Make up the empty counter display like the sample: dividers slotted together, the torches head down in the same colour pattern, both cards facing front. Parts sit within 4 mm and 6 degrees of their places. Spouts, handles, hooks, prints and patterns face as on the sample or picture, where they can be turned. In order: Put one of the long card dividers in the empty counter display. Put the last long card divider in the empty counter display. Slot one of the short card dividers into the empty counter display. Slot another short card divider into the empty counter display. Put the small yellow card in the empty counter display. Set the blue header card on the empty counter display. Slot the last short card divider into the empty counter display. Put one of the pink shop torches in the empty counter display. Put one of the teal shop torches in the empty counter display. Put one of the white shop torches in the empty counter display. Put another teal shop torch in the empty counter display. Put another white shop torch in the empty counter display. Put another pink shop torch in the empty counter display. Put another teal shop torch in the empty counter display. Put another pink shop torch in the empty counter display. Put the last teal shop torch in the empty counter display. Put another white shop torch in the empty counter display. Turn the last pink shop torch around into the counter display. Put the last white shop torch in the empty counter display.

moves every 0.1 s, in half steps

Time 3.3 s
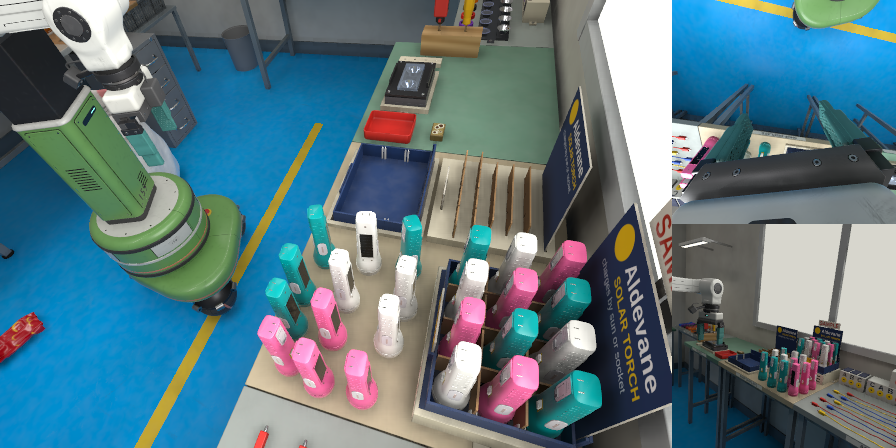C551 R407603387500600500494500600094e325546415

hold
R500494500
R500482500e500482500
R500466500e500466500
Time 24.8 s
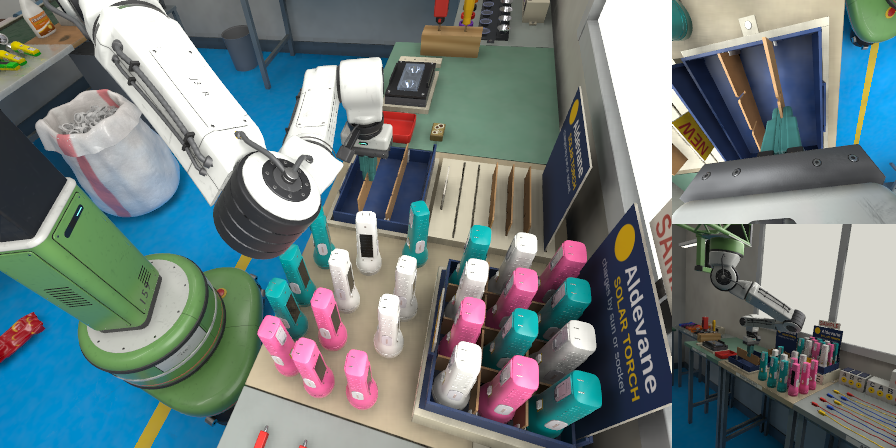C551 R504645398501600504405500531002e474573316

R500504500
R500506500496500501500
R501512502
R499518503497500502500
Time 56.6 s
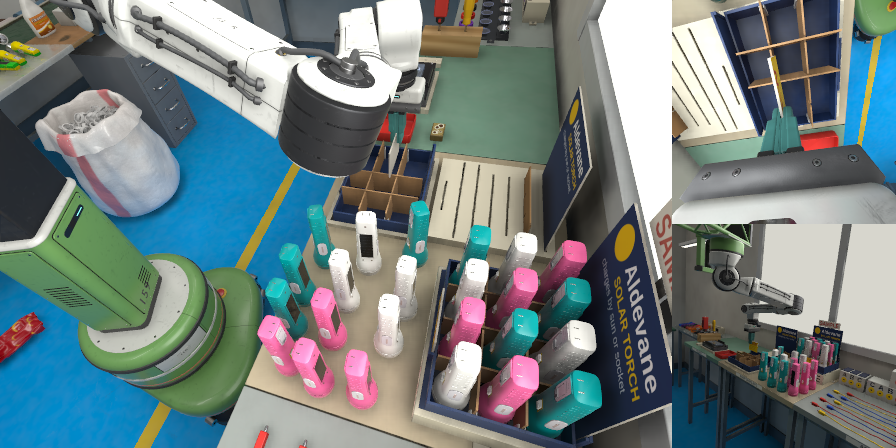C551 R520628408501600500405501531002e494554327

R392488534e499516506
R395490534
R407500530
R427514524
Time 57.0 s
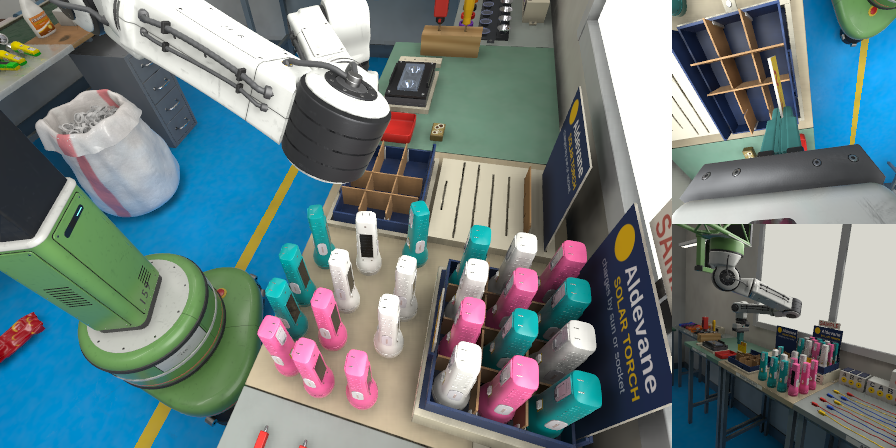C551 R496627416500600500405500531002e494559330

R457538515
R483560504
R497558499
R500542500
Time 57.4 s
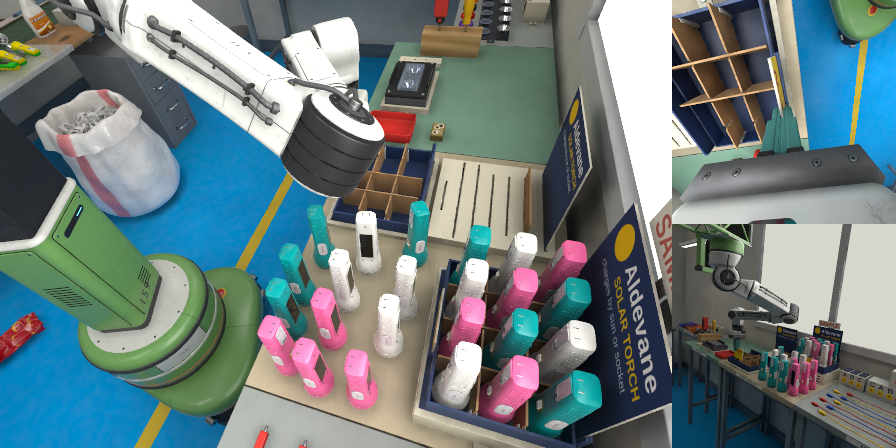C551 R492638417500600500405500531002e492567332

R500522500
hold
hold
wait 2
R498506501
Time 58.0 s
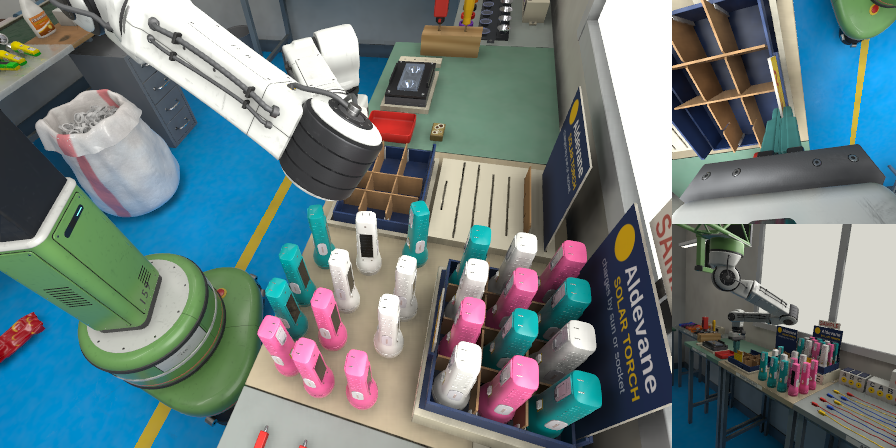C551 R492640417500600500405500531002e492568332

R499512503
R499514503
R500512500
R502510499
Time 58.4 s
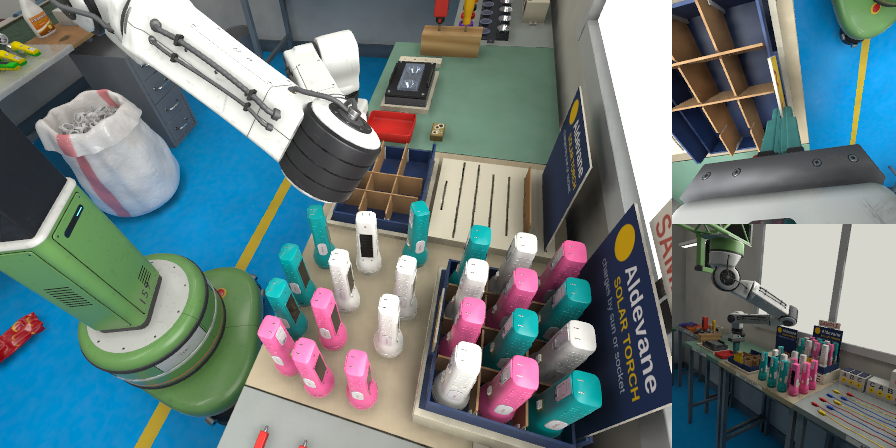C551 R492643417500600500405500531002e491570332

R503506498
R503506498
R502508499
R500512500
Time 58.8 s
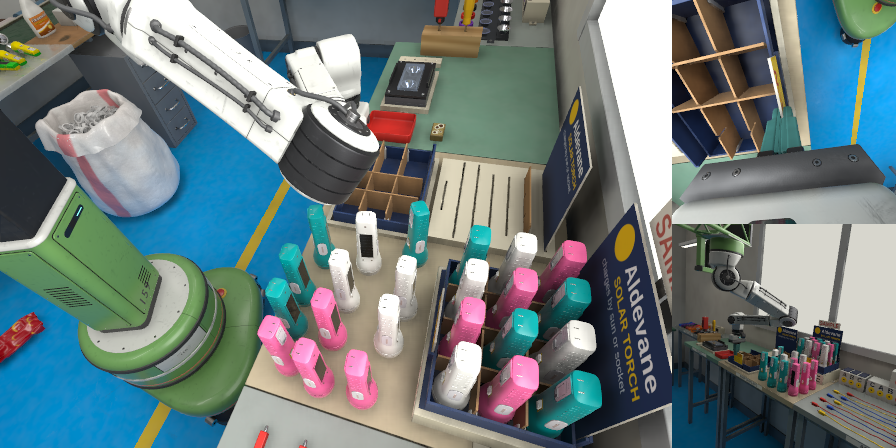C551 R493644417500600500405500531002e491570332

R500514500
R500520500
R498524501e501506504
R498524501
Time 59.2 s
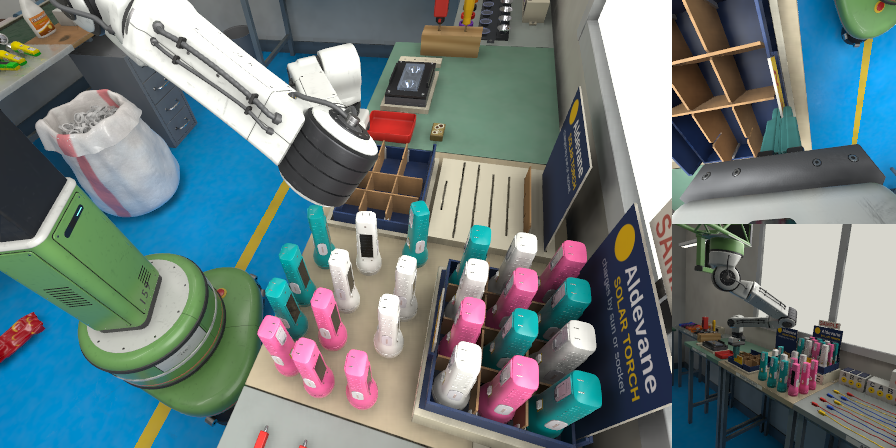C551 R493649417500600500405500531002e490572333

R500520500
R500514500
hold
hold
R500500500500498500514
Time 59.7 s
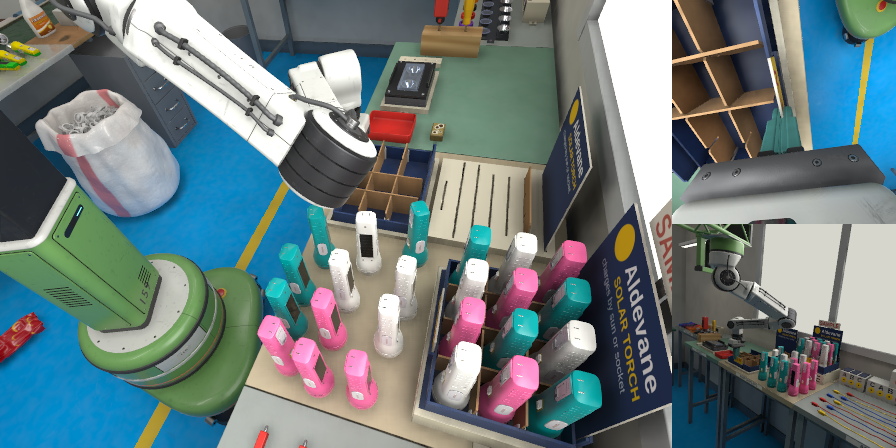C551 R493651417500600500405500531002e490573333

hold
R500500500500500500500
hold
hold
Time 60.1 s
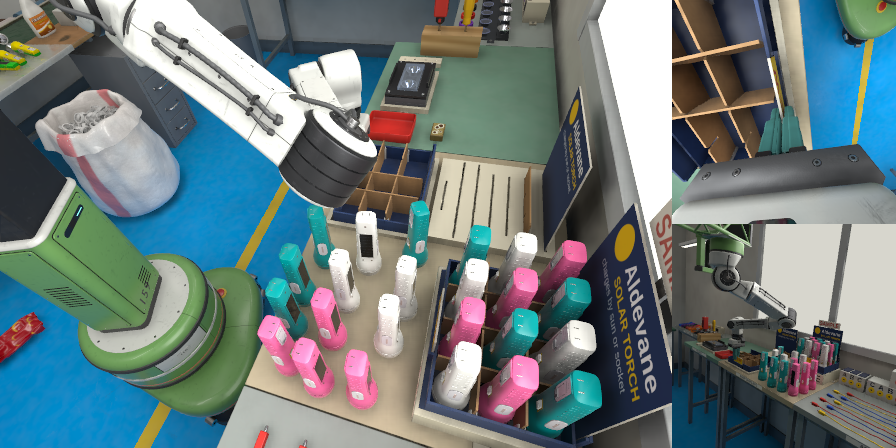C551 R493651417500600500405500531010e490573334

hold
R498498501
R498484501
R500466500500500500506
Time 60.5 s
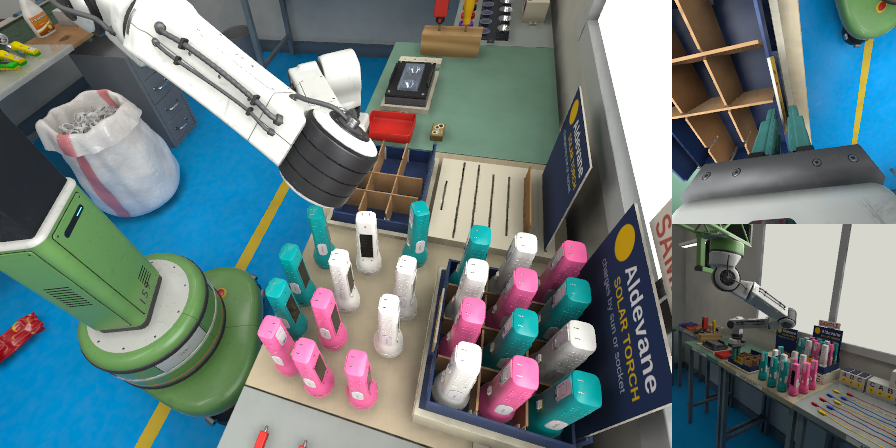C551 R493650417500600500405500531016e490573333

R503438498
R508414497
R519400492
R533400487
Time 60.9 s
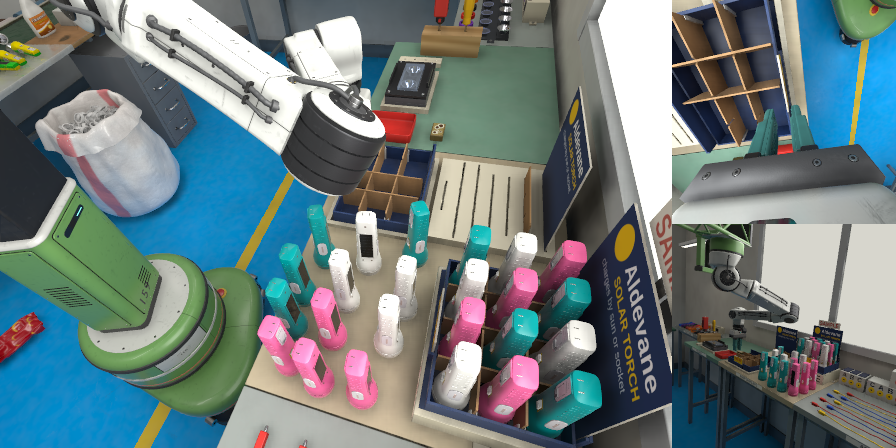C551 R495634416500600500405500531022e493564331

R550408480
R567420473e507428478
R582438467
R593452462
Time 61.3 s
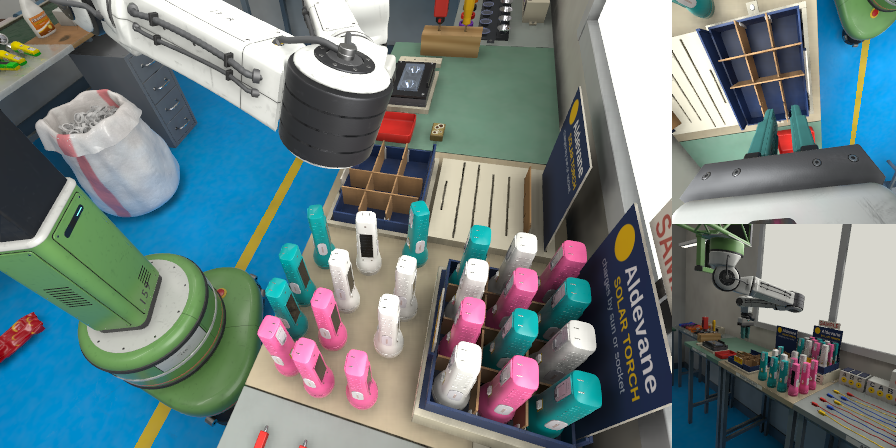C551 R508617411500600500405500531022e494550326

R598466462
R599474461
R601480459
R602480458e507472503
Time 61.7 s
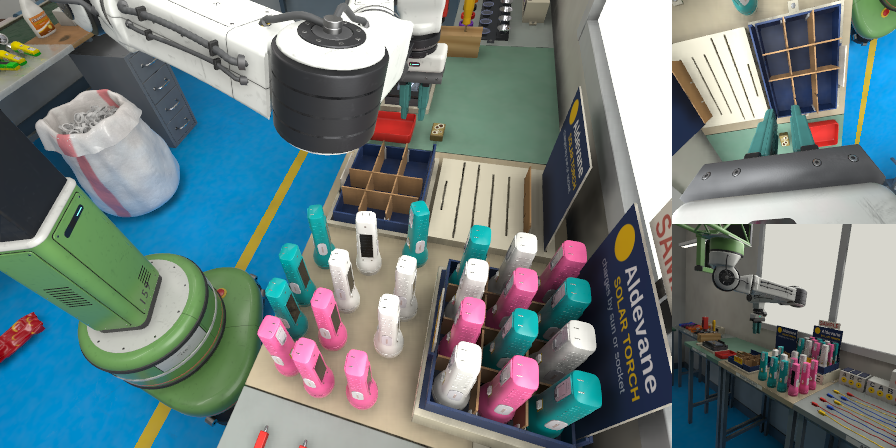C551 R529611402500600500405500531022e494544324

R604478460
R602478461
R601480459
R601480459
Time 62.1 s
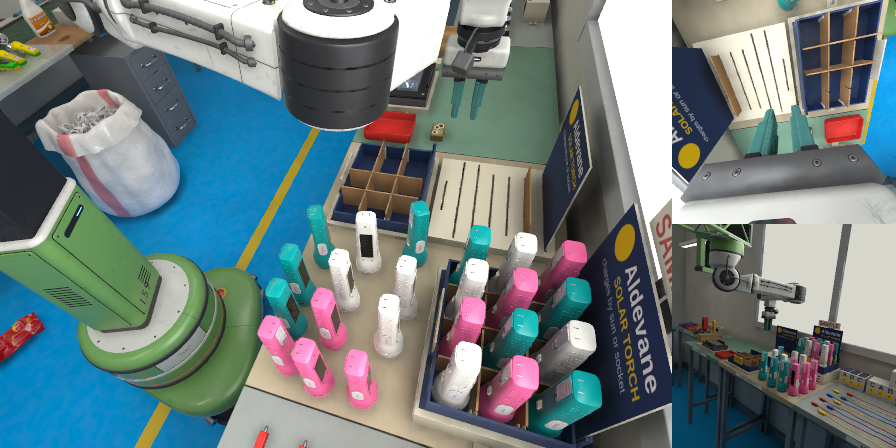C551 R549607395499600500405499531022e497540328

R601478459e522482531
R601478459e527480539
R601478459e530484547
R600480462e533490558
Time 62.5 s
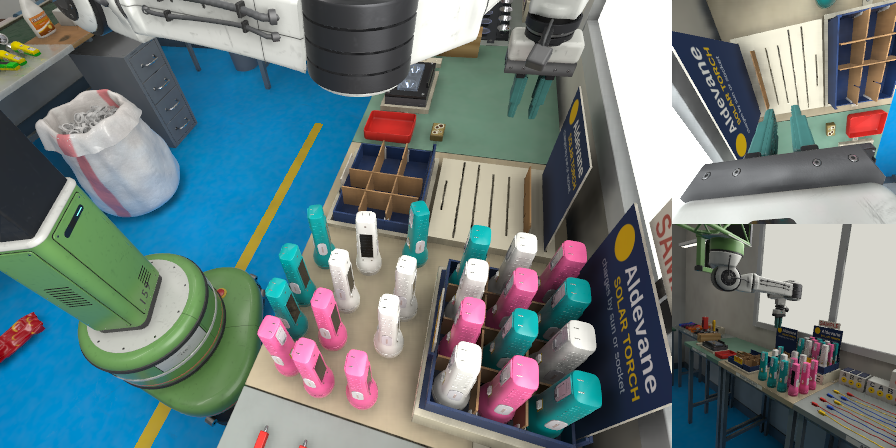C551 R573602385499600500405499531022e503537336

R598478462e535492568
R590482465e532494575
R567488473e527496567
R541492486e517496549
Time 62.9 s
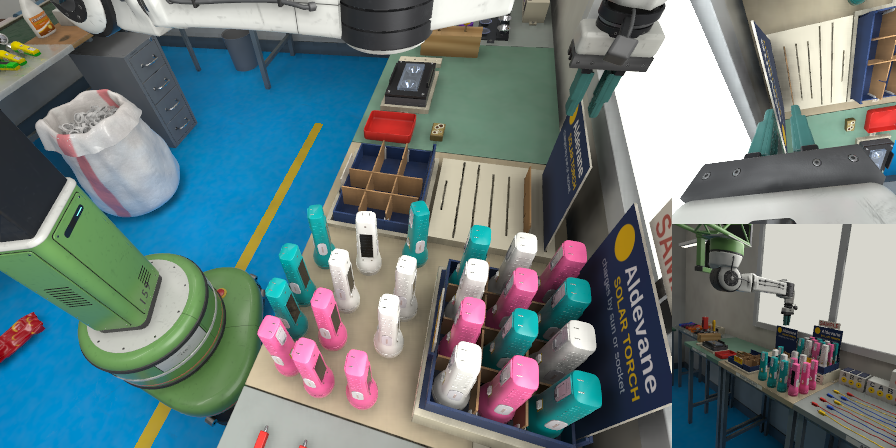C551 R590598378499600500405499531022e510535351

R520496494
hold
hold
R499498498
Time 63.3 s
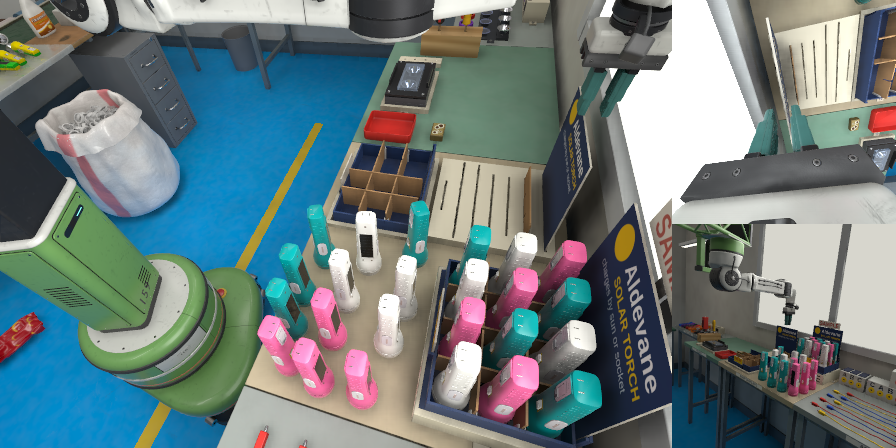C551 R594598377500600500405500531022e511535355

hold
hold
R500510500
R500522500
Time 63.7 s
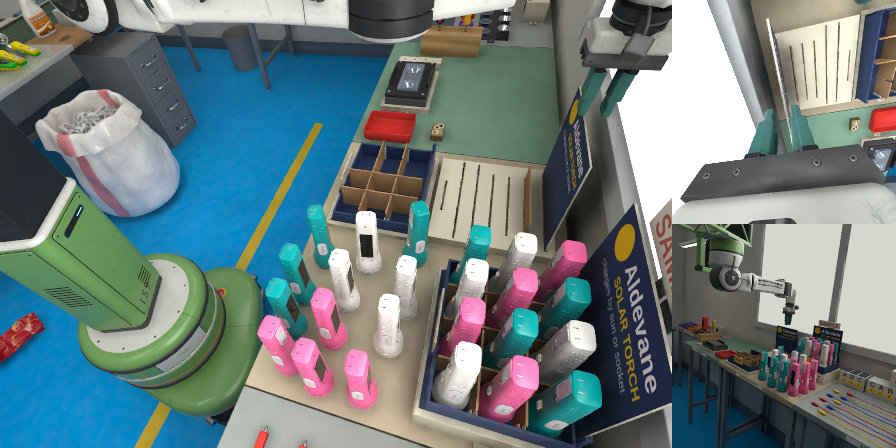C551 R594598377500600500405500531022e511535354

R500538500
R500544500
R500538500
R500524500500500500494
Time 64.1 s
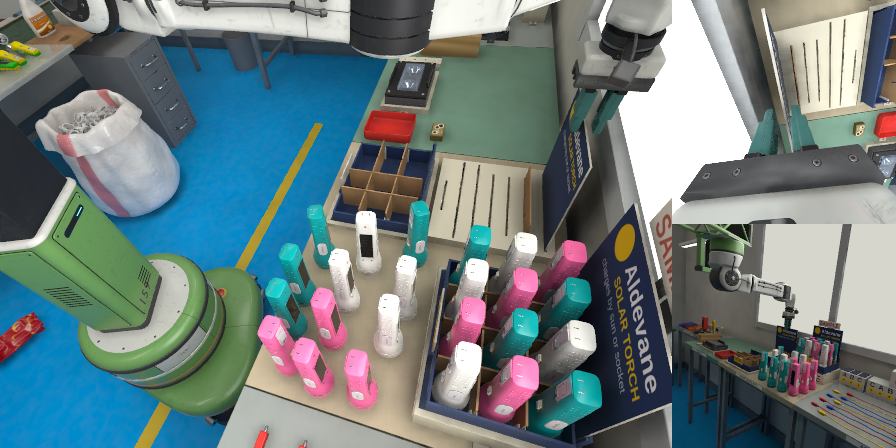C551 R594607377500600500405500531022e511540356

R500512500
R500506500
hold
hold
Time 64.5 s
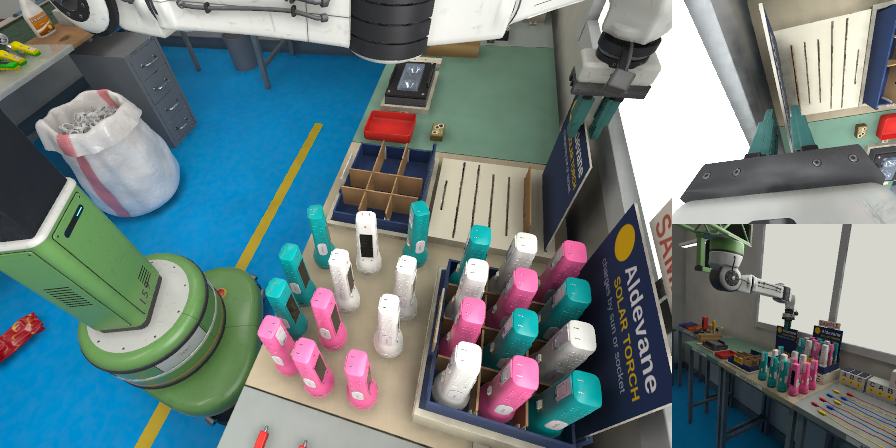C551 R594609376500600500405500531018e511541356

R498500501500500500494
hold
R500500500500500500496
hold
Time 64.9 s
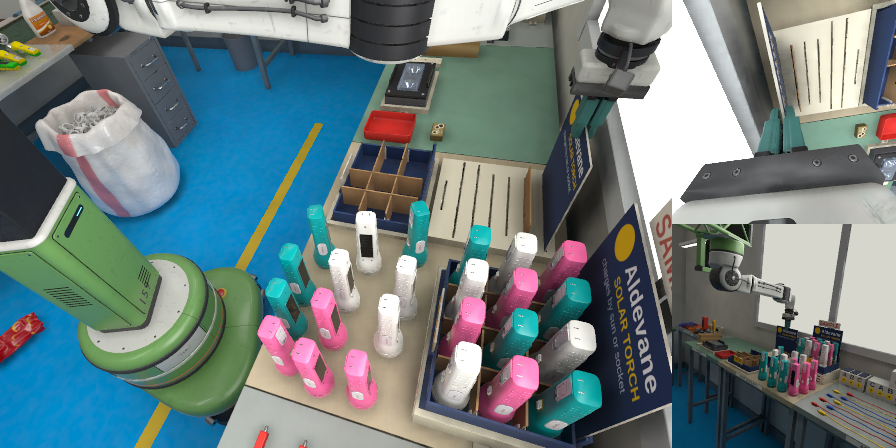C551 R594609377500600500405500531005e511541356

R500498500500500500497
hold
hold
hold
hold
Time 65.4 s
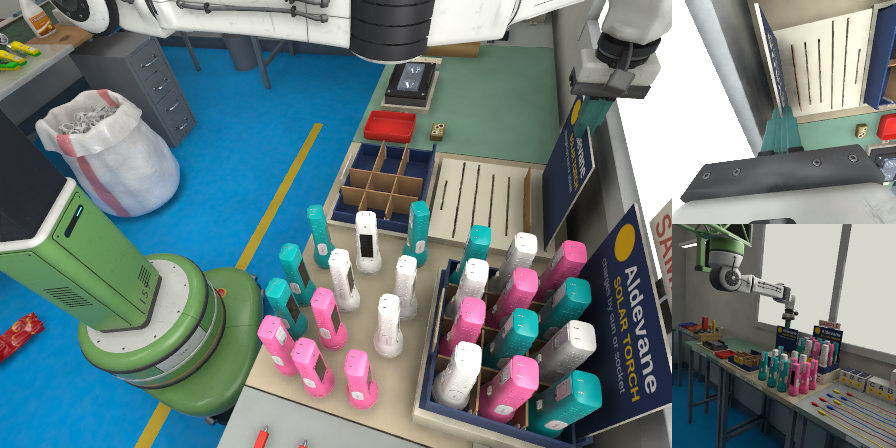C551 R594609377500600500405500531002e511541356

R497498499500500500504
hold
R497498499
hold
hold
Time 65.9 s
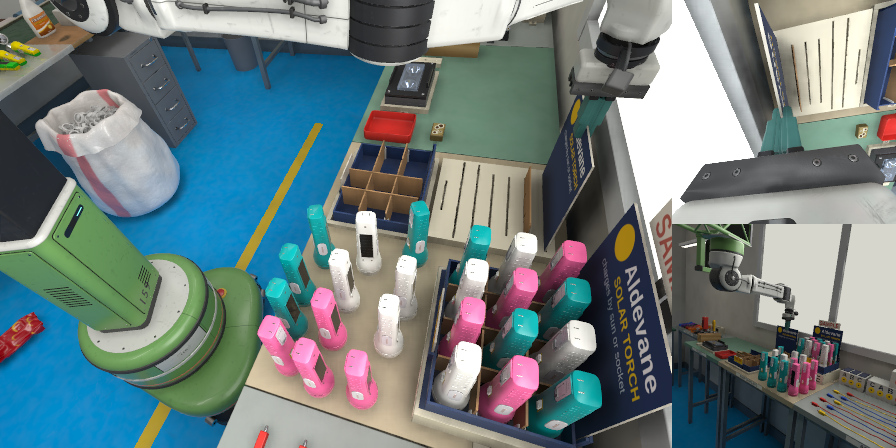C551 R594609377501600499405501531002e511541355

hold
hold
R498486501
R498472501
R496456501
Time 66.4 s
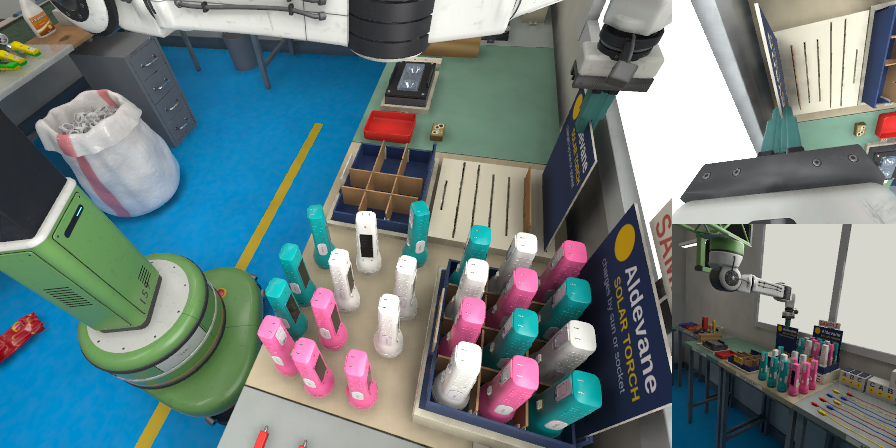C551 R594605377501600500405501531002e511540355

R491444501e496466483
R473430507501500502500e489456464
R454426515
R430438519
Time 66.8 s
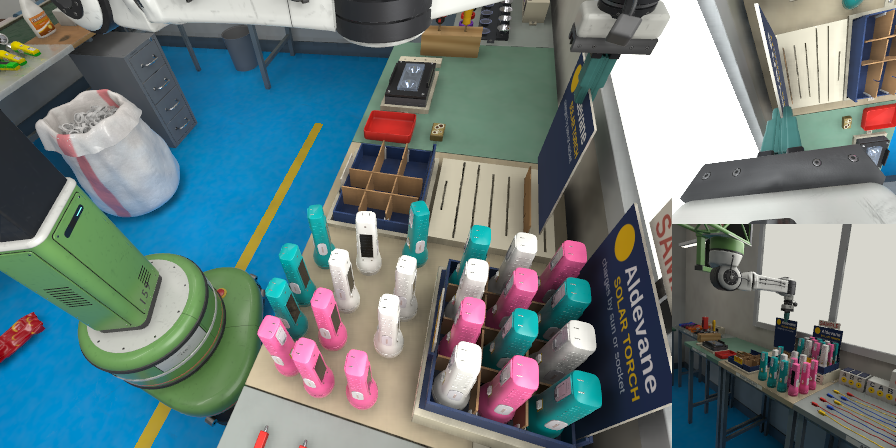C551 R587591379501600500405501531002e508532347

R413458526503500501500e460474421
R401478529e458482425
R400490531503500501500e460490435
R398498532e460498442
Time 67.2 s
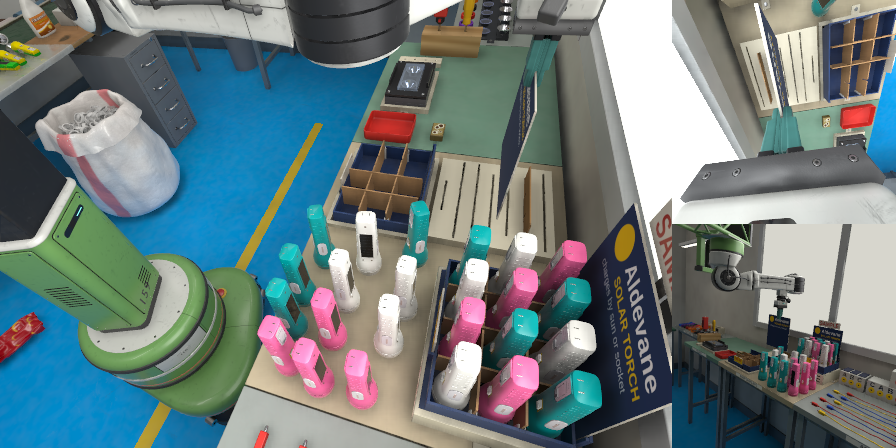C551 R567586385501600501405501531002e500528331

R398502532503500501500e466502451
R398504532e469504458
R400504531503500501500e469500463
R404510530
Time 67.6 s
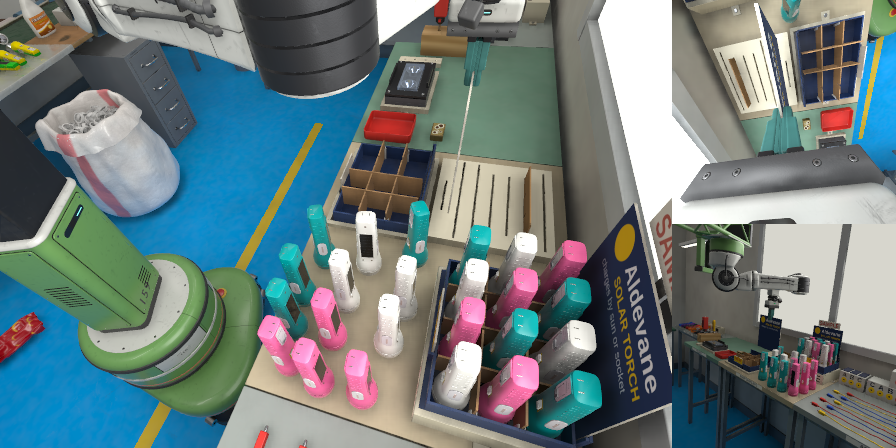C551 R545588391502600502405501531002e493528322

R414506528
R436508520
R461510510501500502500
R482506505
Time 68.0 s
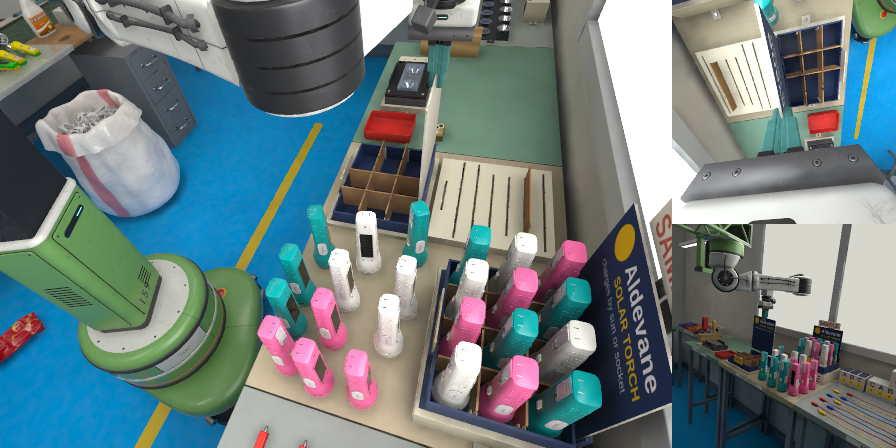C551 R534589394501600503405500531002e490530319

hold
hold
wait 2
R500506500
R503512501
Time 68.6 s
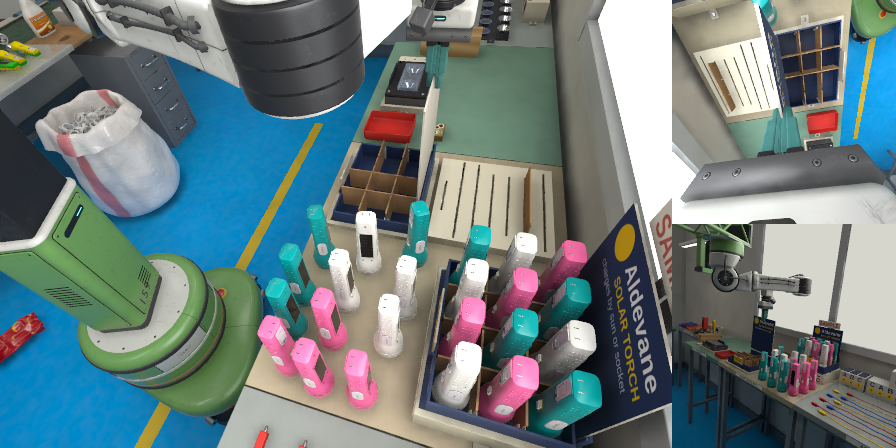C551 R533590395501600503405500531002e490530318

R503512501
R502510499
R501506497
R501502494
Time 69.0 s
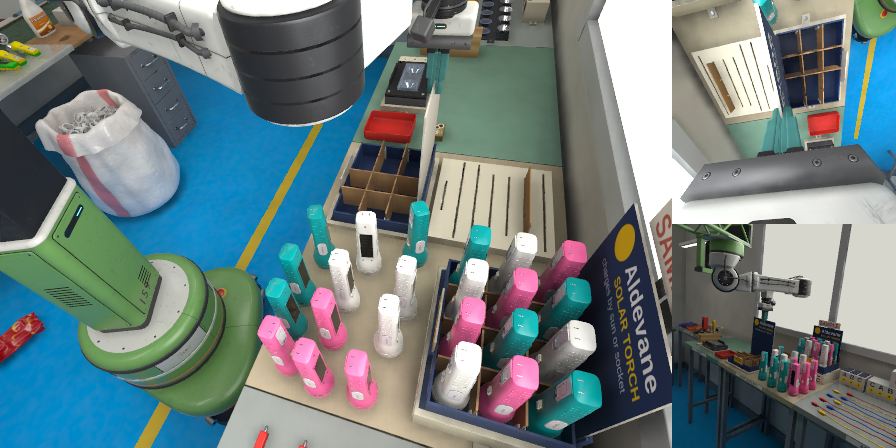C551 R534592394501600503405500531002e490532319

R501502494
R502502496
R503506501498500501500
R503508505496500501500
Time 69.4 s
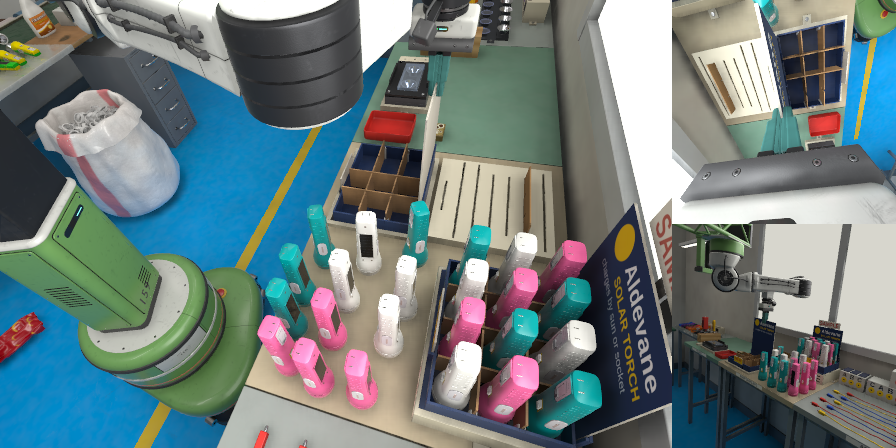C551 R534593394501600503405500531002e490532318

R503516508496500501500
R503522508496500501500
R503526505
R502528503
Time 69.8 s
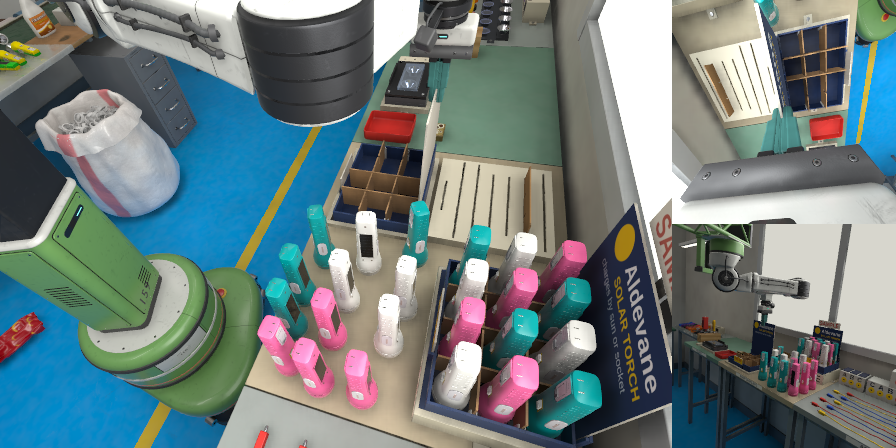C551 R535597395500600500405500531002e492534321

R499530503
R498534501
R498532501e501512502
R498530501
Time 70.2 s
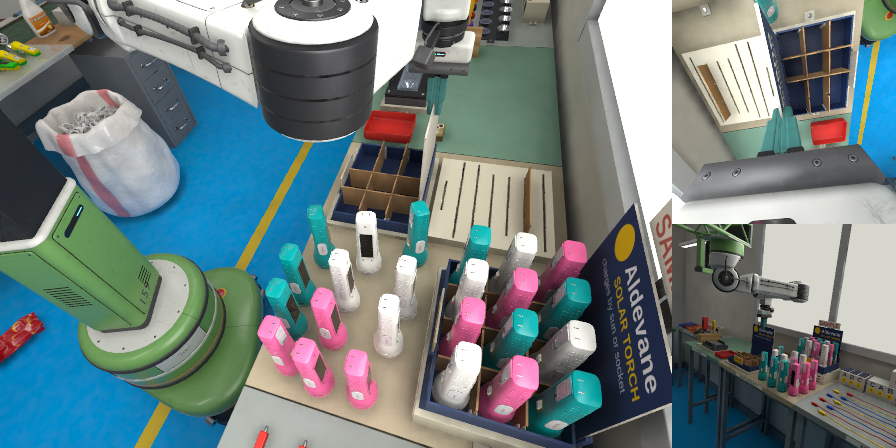C551 R535605396500600500405500531002e492538321

R498524501
R499516498
R499508498
hold
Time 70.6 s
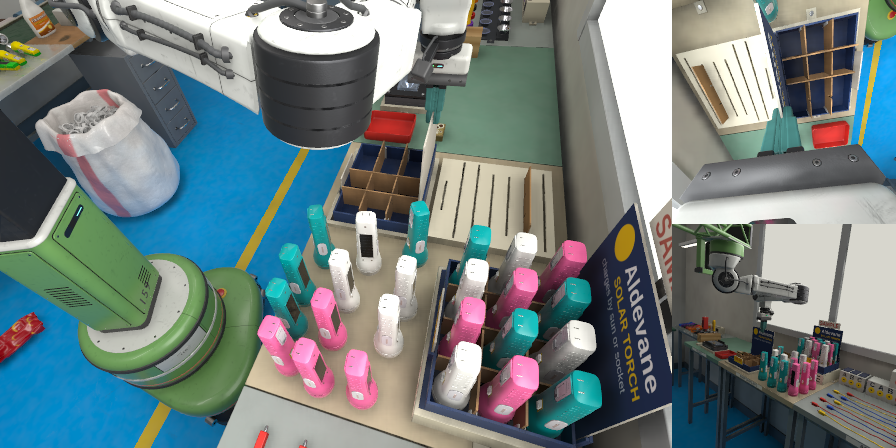C551 R535608396500600500405500531002e492540321

hold
R500500500500500500514
hold
hold
hold
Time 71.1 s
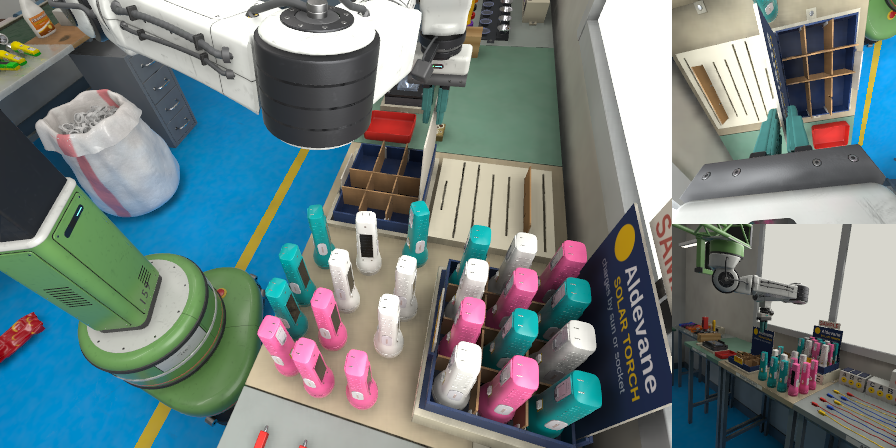C551 R535609396500600500405500531016e492540322

hold
hold
R500496500
R500484500
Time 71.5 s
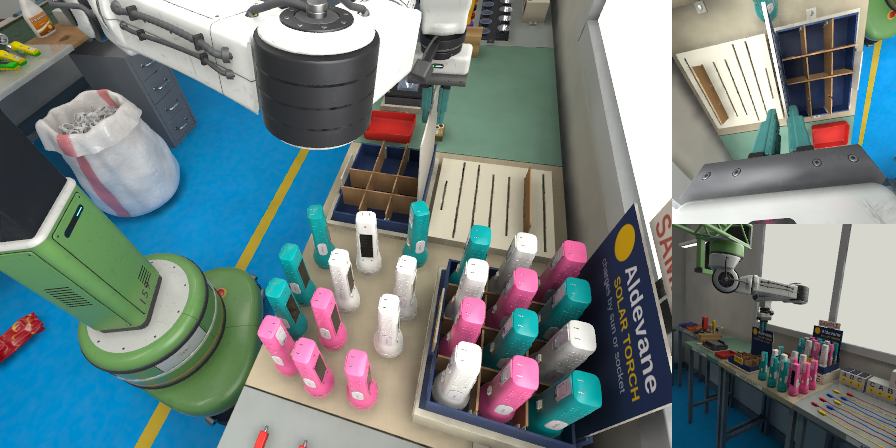C551 R535608396500600500405500531016e492540321

R500470500
R503456501
R508454497
R529474490
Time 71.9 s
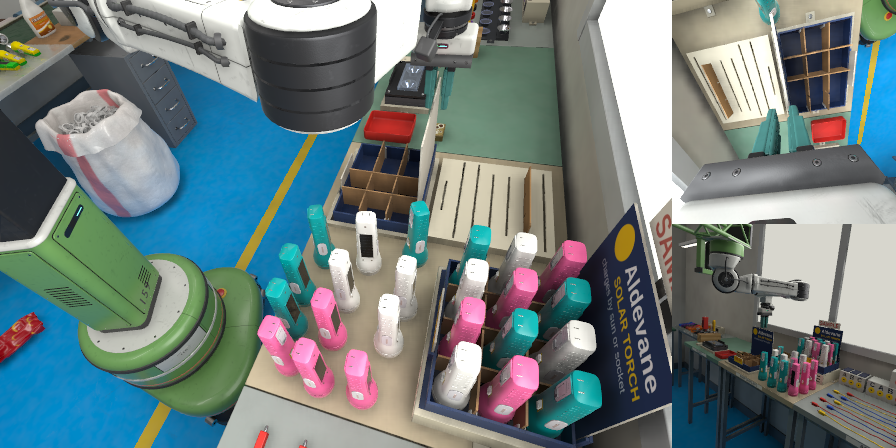C551 R536600395500600500405500531016e492536321

R555502481502500499500
R578524475504500499500e512512514
R592534471508500497500e511522516
R598536469509500496500e513528518
